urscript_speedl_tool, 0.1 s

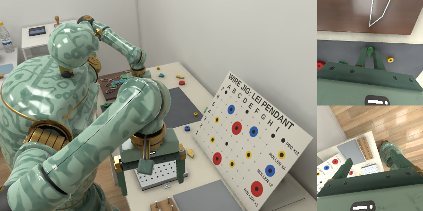R -40 498 445, 0 100 1, -97 1 -23, 110. L -128 794 1261, 1 100 -1, 99 -1 17, 21. Base. Camera 812, -3 56 83, 100 5 0

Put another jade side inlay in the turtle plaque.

speedl(in_tool([0.000, 0.000, 0.000, 0.00, 0.00, 0.00]), a=5) # right
rq_move(0) # right
speedl(in_tool([0.000, 0.000, 0.000, 0.00, 0.00, 0.00]), a=5) # left
rq_move(227) # left
set_base([0.000, 0.000, 0.00])
